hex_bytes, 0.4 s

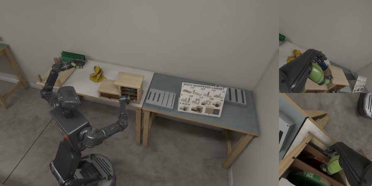R -89 1464 1373, 20 21 96, -5 98 -20, 21, tips 15 28 125, 24 64 126, 6 64 125, -10 40 66, -21 39 59. L -505 1069 1400, 96 26 -3, -3 1 -100, 60, tips 15 -10 124, 21 -85 126, 4 -84 126, -13 -85 122, -28 -87 109. Base. Camera 1528, 1 71 70, 100 -1 0

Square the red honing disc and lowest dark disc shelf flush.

8028127E4800800800EDE80680E804800800800800800800800800800800800800800800800800800800608800800800800800800800800800800800800800800800800800800
